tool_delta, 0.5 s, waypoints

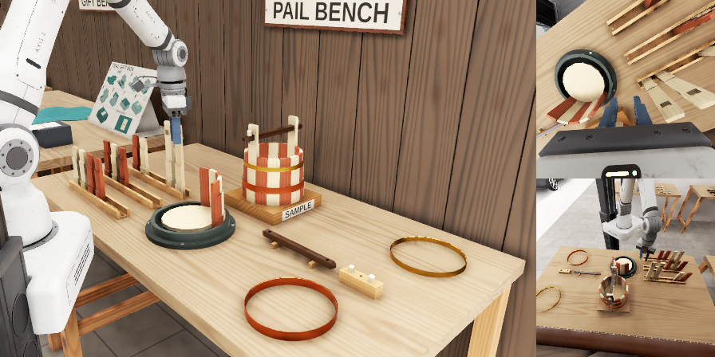R -245 344 1240, 1 100 0, -34 0 94, 28. Base. Camera 547, 0 35 94, 100 -1 0

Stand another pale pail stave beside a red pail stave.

R570620514499500387500 B500500500
